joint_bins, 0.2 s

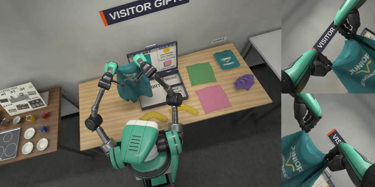R joints 128 17 -37 69 50 -92 8, 588 -101 1393, 58 2 -82, 74 41 54, 0, tips 15 38 124, 22 52 126, 3 53 126, -12 47 122, -27 48 109. L joints 140 20 -60 67 67 -81 17, 584 53 1395, 59 -2 -81, -72 43 -54, 0, tips 14 -43 124, 23 -54 127, 4 -46 124, -12 -47 122, -28 -49 110. Torso joints 158. Base. Camera -148 -114 2270, 48 4 -87, -20 -97 -16

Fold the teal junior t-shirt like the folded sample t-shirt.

128 128 128 128 128 128 128 0 128 128 128 128 128 128 128 128 128 128 128 128 128 128 128 128 128 128 129 128 128 128 0 128 128 128 128 128 128 128 128 128 128 128 128 128 128 128 128 126 172 128
